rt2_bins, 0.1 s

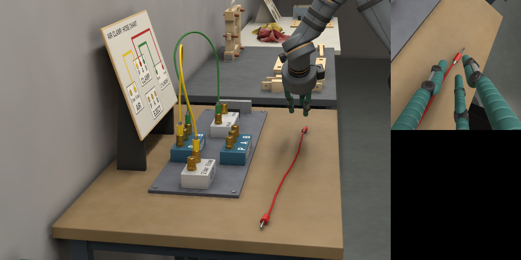R 454 -133 101, -1 -66 -75, -23 -73 65, 36. Base. Camera 393 1828 620, 19 -94 -29, -98 -19 -2

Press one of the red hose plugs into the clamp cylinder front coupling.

0 125 122 119 126 135 133 184 128 128 128
